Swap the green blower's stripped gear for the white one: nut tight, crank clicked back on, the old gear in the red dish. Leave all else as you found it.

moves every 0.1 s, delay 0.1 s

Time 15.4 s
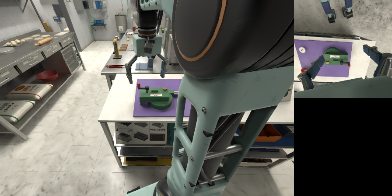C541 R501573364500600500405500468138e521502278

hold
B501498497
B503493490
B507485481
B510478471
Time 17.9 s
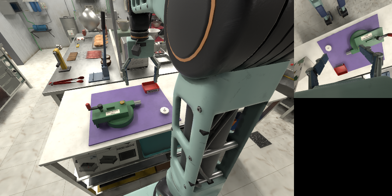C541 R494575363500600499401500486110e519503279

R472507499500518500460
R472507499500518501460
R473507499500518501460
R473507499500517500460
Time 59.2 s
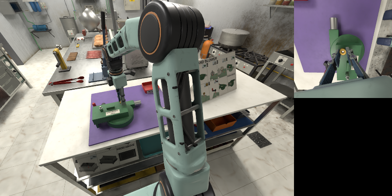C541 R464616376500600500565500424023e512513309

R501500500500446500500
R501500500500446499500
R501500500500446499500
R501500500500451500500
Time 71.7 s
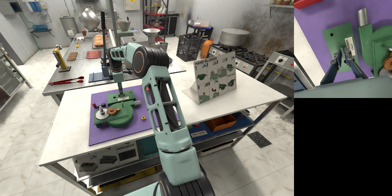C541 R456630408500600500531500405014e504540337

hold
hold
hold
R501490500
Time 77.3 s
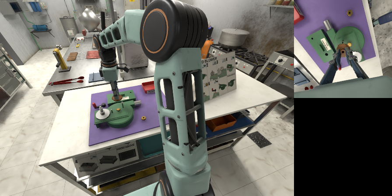C541 R460605378499600502513502401018e513513308

R532505540502510501500
R531506539502510501500
R532509539502510500500
R531511539503510500500
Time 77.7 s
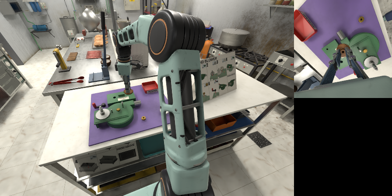C541 R474608395498600504498504400018e516517316

R531512539503510501500
R531513538502510501500
R531513538502510501500
R531513539502510500500
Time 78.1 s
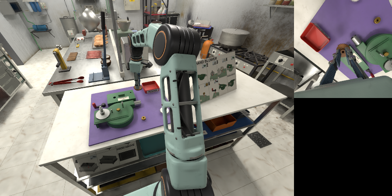C541 R487613412498600506483506402018e519524326

R531513538502510500500
R530514537502510500500
R527512534503509501500
R523509529502507501500
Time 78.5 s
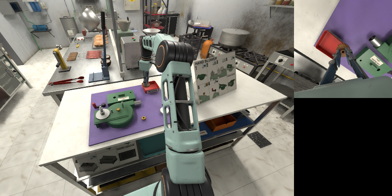C541 R501619429499600509468508406018e522536337

R515506519502505500500
R506503508
hold
hold
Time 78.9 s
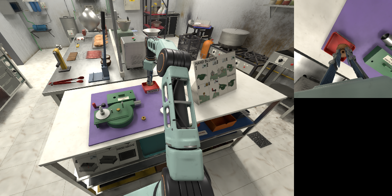C541 R506622436499599511462509408018e523543342

hold
hold
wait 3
R504511505
R508521509501500500500
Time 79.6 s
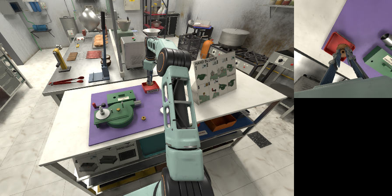C541 R506622436499599511463510408018e523543342

R507526508
R503522502501500500500
R500517500
R500512500
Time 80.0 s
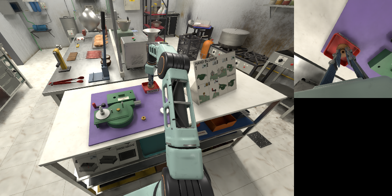C541 R508631438499599512463510408018e524547344

R500506500
hold
hold
R500500500500500500512
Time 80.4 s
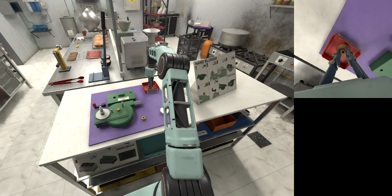C541 R508634438499599512463511408018e524547345

hold
hold
hold
R500497500
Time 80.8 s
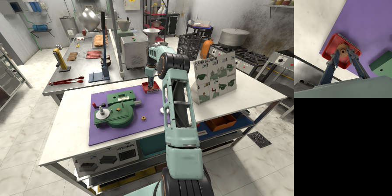C541 R508634438499599512463511408031e524547345

R500481499499500500500
R502466495
R508468479498500500500
R514480462497500500500
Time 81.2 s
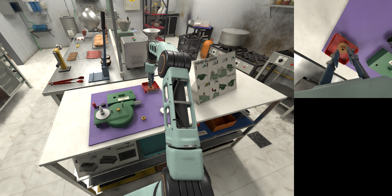C541 R509625436499599511463510408031e524545343

R518491452497500500500
R519498448497500500500
R519502447497500500500
R518502448497500500500
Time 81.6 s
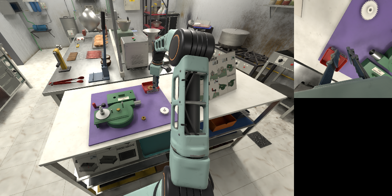C541 R517622415499600508463507408031e530527329

R518501448497500499500
R519501449496500499500
R519502449496500500500
R518505452496500500500
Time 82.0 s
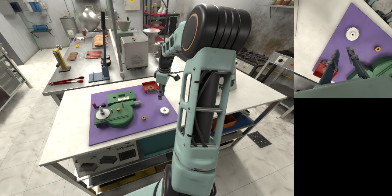C541 R525622393500600504463504407031e533515312

R513515464
R507523481497500500500
R503517494
hold
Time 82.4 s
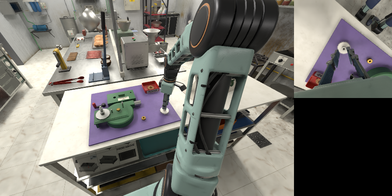C541 R530629379499600501463500407031e534510304

hold
hold
hold
hold
hold
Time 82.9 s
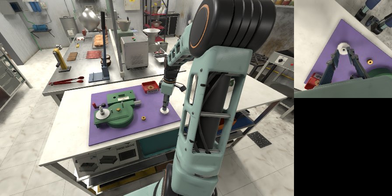C541 R530629379500600500463500407031e534511305

R498509499
R497516499e504505508
R498516499
R500510500
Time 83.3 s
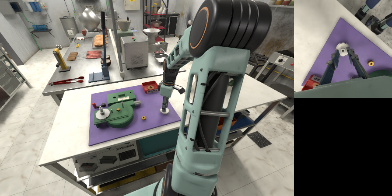C541 R530634379500600500463500407031e535512307

R500505500
R500502500
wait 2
R500502500500500500490
R500502500500500500490
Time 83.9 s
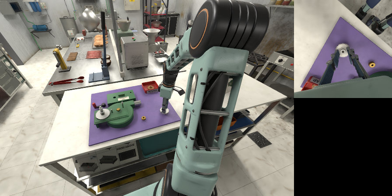C541 R530635379500600500463500407031e535513308

R500502500500500500490
R500502500500500500490
R500502500500500500490
R500502500500500500490
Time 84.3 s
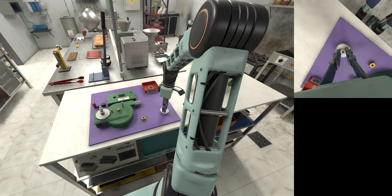C541 R530635379500600500463500407019e535513309

R500502500500500500490
hold
R500492500500498500500
R499476500500495500500
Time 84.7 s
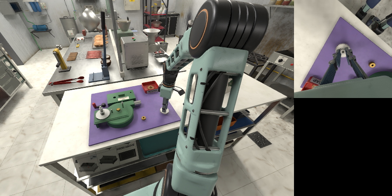C541 R530635379500600500463500407018e535513309

R493463499500493500500
R483460497500491500500
R471466495500490500500
R460476493499490500500
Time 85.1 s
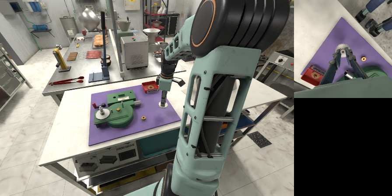C541 R524620378500600501474501403018e533509301

R454484492499491500500
R452486492500491500500
R452486492500491500500
R452487492500491500500
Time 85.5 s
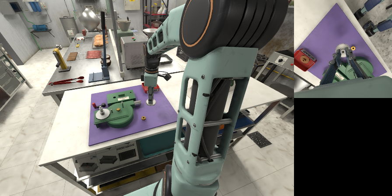C541 R504612374500600500488500401018e528507297

R452488492500491501500
R452489492500491501500
R451491492499491501500
R451494492499491500500
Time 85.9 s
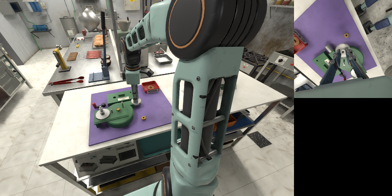C541 R483607371500600500502500400018e523507297

R451496492500491500500
R451498492500491501500
R452502492500491501500
R455507492500490501500
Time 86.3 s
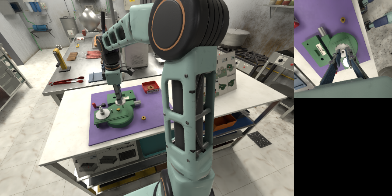C541 R462605367500600500516500401018e517509302

R467513494501490501500
R484520498501491501500
R495519500500493501500
R499510500
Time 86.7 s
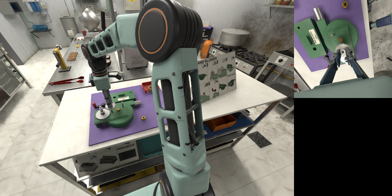C541 R450612365500600500530500405018e511513308

hold
hold
hold
hold
hold
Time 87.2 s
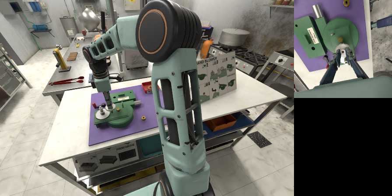C541 R450613365500600500531500405018e511514309

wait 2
R500501500
R500506500
R500511500
R500513501
R500513500
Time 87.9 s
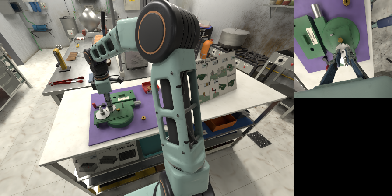C541 R450617365500600500531500405018e511514310

R500513500
R500512500
R500507500
hold
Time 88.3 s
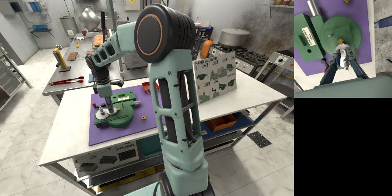C541 R450622365500600500531500405018e510515312

hold
R500501500500500500515
hold
hold
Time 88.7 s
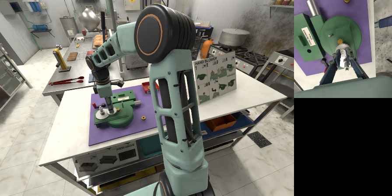C541 R450622365500600500531500405023e510515312

hold
R500492501
R500475502
R502469512
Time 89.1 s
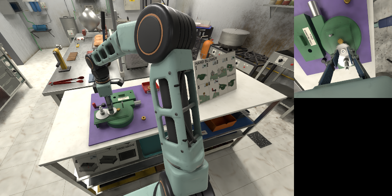C541 R450619365500600500531500405034e511515311

R505479530
R507492546e500518529
R508499552
R509502552
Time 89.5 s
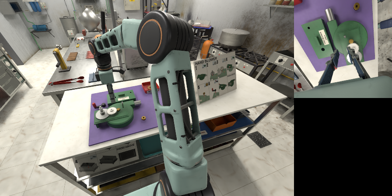C541 R452611380500600500531500405034e511518316

R508503551
R508508549
R506517543
R504525532
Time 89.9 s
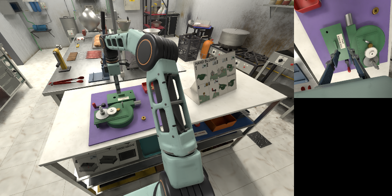C541 R455614401499600499531499405034e508531330

R502530518
R501523506
R500511501
hold
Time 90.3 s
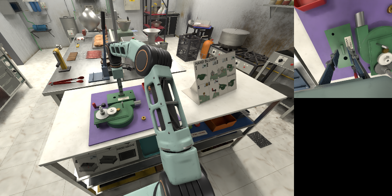C541 R456624408500600499531499405034e506540337

hold
hold
hold
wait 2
R500506500
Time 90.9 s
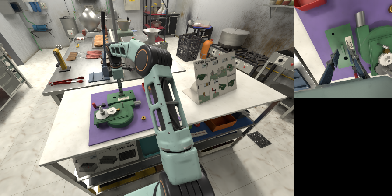C541 R456624408499600500531500405034e506539337

R500512500500501499500
R500515501
R500512501
R501507500
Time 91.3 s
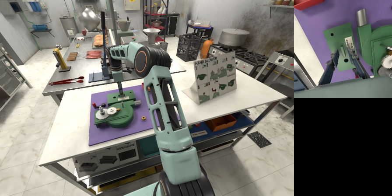C541 R456629409500600500530500405034e506541338

hold
hold
hold
R499500500500500500466
hold
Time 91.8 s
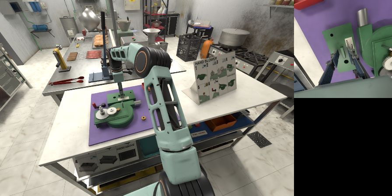C541 R456630408500600500530500405034e506541338

hold
hold
hold
hold
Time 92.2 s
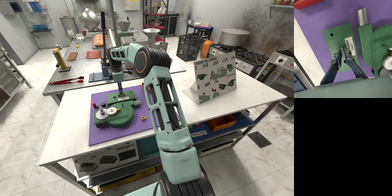C541 R456630408500600500530500405011e506541338

R500490500
R500474500
R500457500
R500449499
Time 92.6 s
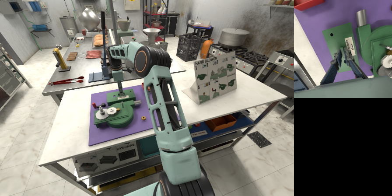C541 R456626408501600500530500405011e506540337

R499448495
R498450489
R497458478
R495472464
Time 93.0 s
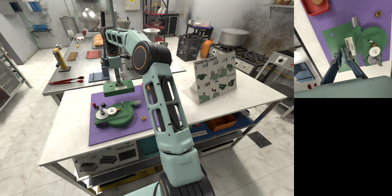C541 R456604406500600500530500405011e505535333

R493484454500499500500
R493492450
R493497449
R493498449
